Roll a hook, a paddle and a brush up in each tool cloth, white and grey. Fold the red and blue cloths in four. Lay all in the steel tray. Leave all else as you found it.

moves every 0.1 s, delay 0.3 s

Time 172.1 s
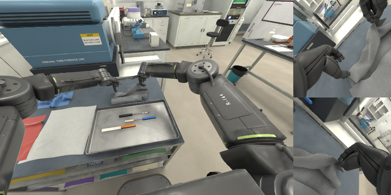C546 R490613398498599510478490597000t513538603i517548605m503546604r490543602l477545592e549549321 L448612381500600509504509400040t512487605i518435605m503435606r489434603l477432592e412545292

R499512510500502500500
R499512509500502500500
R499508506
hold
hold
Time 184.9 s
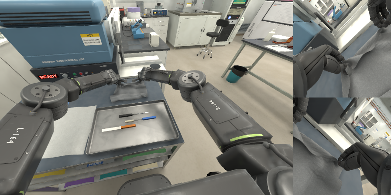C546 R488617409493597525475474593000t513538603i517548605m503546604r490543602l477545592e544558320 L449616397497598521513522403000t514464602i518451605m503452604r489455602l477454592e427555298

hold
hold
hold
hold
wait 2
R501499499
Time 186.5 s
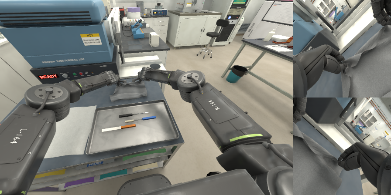C546 R489617409494596525477474594000t513538603i517548605m503546604r490543602l477545592e543558320 L448617399497597524513524404000t514464602i518451605m503452604r489455602l477454592e427556298

R504476488497500499500 L502481486497500499500
R504478486 L502482484
R504481483 L502484482e487483493
R504482480e517483499 L502485481
R505483479e517481498 L502486480
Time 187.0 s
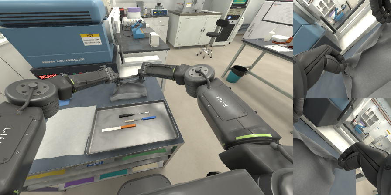C546 R490609406495597522476478595000t513538603i517548605m503546604r490543602l477545592e548552321 L448610395497598522513522403000t514464602i518452605m503452604r489455602l477454592e422550296

R505484478 L503487480
R505484478 L502487480
R505484478 L503487480
R505485479 L502487480
R506488478 L503490480501500500500
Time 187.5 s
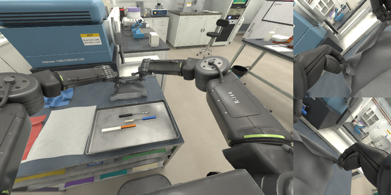C546 R491602399495598521476478595000t513538603i517548605m503546604r490543602l477545592e555545320 L449605388497598521513521403000t514464602i518452605m503452604r489455602l477454592e416544294

R505491477 L503493480
R506494477501500500500 L503495480
R505495477 L503497481501500501500
R506496477502500501500 L503498480
R505496477e513494496 L502498481502500501500e492495494
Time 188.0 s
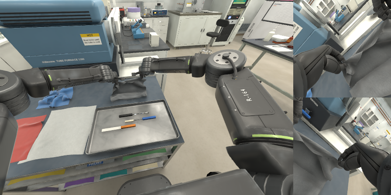C546 R493597391495598521476479595000t513538603i517548605m503546604r490543602l477545592e562540319 L450601381498598522513522403000t514464602i518452605m503452604r489455602l477454592e411540290

R505497477 L502497480502500500500
R505497476501500500500 L502498480502500500500m500501500
R506501475502500500500 L503501479502500500500
R506504473503500501500 L503505478503500500500
R506507473504501501500 L503507478504500501500
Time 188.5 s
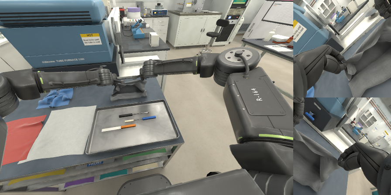C546 R494596383494597523476476594000t513538603i517548605m503546604r490543602l477545592e568537318 L451600374497597523513524404000t513463602i518452605m503453604r489455602l477454592e407538288

R506509472504500501500 L503509477504500501500i499505498
R506510472504500501500e510506498 L504510477504500501500
R506510473504500501500e509505498 L503509478504500500500
R504507479 L503507483
hold
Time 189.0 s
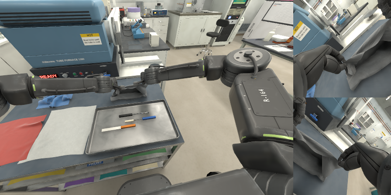C546 R496597374494596527477473593000t513538603i517548605m503546604r490543602l477545592e574538316 L453601367496596528513528405000t513463602i518452605m503453604r489455602l477454592e403538285

R501502494 L500502495
hold
hold
hold
R501503495 L500503496
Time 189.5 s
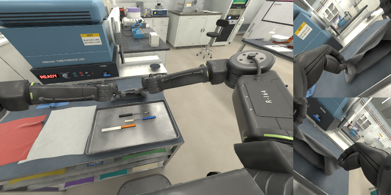C546 R498599367493595530477469592000t513538603i517548605m503546604r490543602l477545592e576539316 L454603361496595531513531406000t513463602i518451605m503453604r489455602l477454592e401540284

R502507491 L500507493e501501501
R503510487 L500510491
R503511486 L500511490
R504511485 L500511490
R503512485 L500511490
R503512485 L501511490
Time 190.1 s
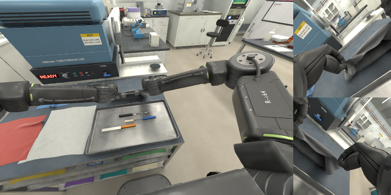C546 R498601365493595530477469592000t513538603i517548605m503546604r490543602l477545592e577540316 L454605360496595531513531406000t513463602i518451605m503453604r489455602l477454592e401541284

R503512485 L501511490
R503511486 L501511489
R503511486 L501510489
R503508490 L500508492
hold
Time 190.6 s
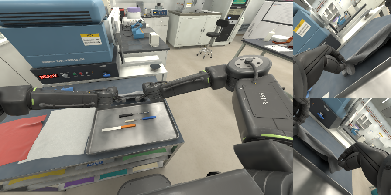C546 R499605360493595530477469592000t513538603i517548605m503546604r490543602l477545592e578543316 L454609356496595531513531406000t513463602i517451605m503453604r489455602l477454592e400543283

hold
R501500498
hold
hold
hold
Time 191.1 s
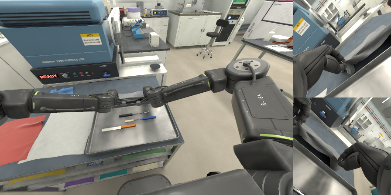C546 R500608356493595530477469592000t513538603i517548605m503546604r490543602l477545592e579545316 L454612354496595531513531406000t513463602i517451605m503453604r489455602l477454592e399545283

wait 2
R501502497 L499502497
R501504494 L499503495
R502505491e500501500 L499505493
R502506491e500501500 L499506493
R501506494 L499507496e501502501
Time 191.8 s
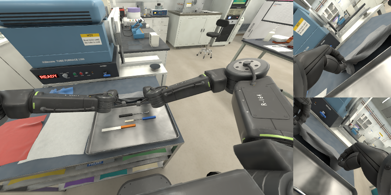C546 R500608356493595530477469592000t513538603i517548605m503546604r490543602l477545592e579545316 L454612354496595531513531406000t513463602i517451605m503453604r489455602l477454592e399545283

R500507499499500500500 L498507499499500500500
R500507503 L499508502
R500508505498500499500 L499508503498500500500
R500508505 L499508504
R499508505 L498508504498500500500
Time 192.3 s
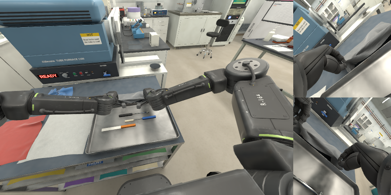C546 R500610354493595530477469592000t513538603i517549605m503546604r490543602l477545592e578545316 L454613352496595531513531406000t513463602i517451605m503453604r489455602l477454592e399545283

R499508505499500500500 L498508504
R499508506499500500500 L498508504498500500500
L499506502
R500503503499500500500
R501501500
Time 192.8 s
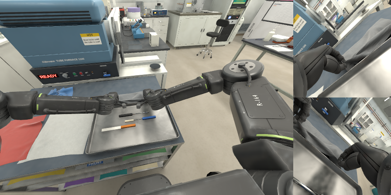C546 R500614356493596528477471593000t513538603i517549605m503546604r490543602l477545592e577547317 L454617354497596529513529405000t513463602i517451605m503453604r489455602l477454592e400547284

hold
hold
Rt501504498i500495498m500501500r499501500l500501500 Lt500496499i500504499m500499500r500499500l500499500
Rt500495501i500501500m500506501r499507500l499507500 Lt500505501i500498500m500495501r500493501l499494500
Rt500485502i500508500m500512501r500511500l499511500 Lt499514502i500491501m500489501r500489500l500488500
Rt499482502i500511500m500512501r500514500l500512500 Lt499517502i500488501m500489501r500487500l500488500
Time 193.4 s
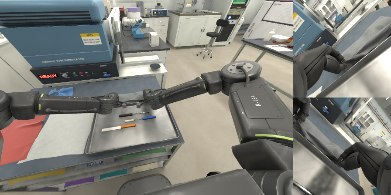C546 R499615357493596527477472593000t513538603i517549605m503546604r490543602l477545592e577547317 L454618354497596528512528405000t514463602i517451605m503453604r489455602l477454592e400547284

Rr500511500l500509500
Rl501507500 Lt500509501r500495500l500495500
Lt499510501i500499500
Lt499511501
Lt499513501
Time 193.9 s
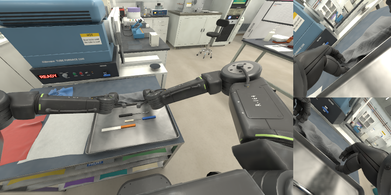C546 R500615357493596527477472593024t512521605i518558605m503558605r489558602l476558592e577547317 L453618354497596528513528405020t513474604i518441605m503441605r489442602l477441592e400547284

Lt499514502
Lt499515502
R500499498 Lt499516502
Lt499515501
L501502496t500516501
R500499498 Lt500516501
